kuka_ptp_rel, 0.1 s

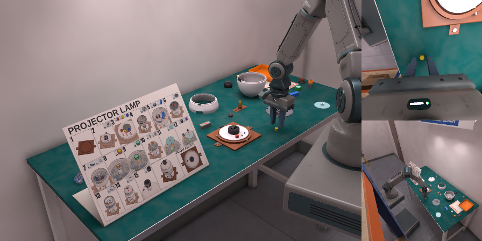R joints 58 49 21 114 -41 24 -81, 398 -302 34, 0 -1 -100, 97 -26 0, 28. Torso joints 589. Base. Camera -90 977 790, 52 -70 -48, -82 -57 -5

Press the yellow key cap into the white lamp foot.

PTP_REL {A1 -0.55, A2 0.49, A3 -0.60, A4 0.00, A5 -0.35, A6 -0.67, A7 0.49}
